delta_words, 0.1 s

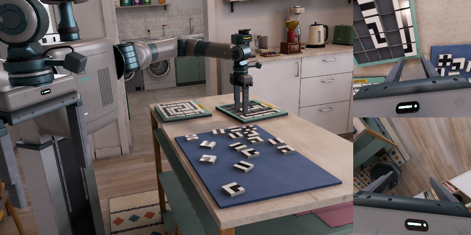R -227 250 481, 0 100 0, -45 0 -89, 128. L 269 444 1417, 1 100 1, 32 1 -95, 60. Base. Camera 509, -2 31 95, 100 7 0

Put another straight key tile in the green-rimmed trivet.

R right 0 L left 23 down 1 near 72 cw 1 B500500500
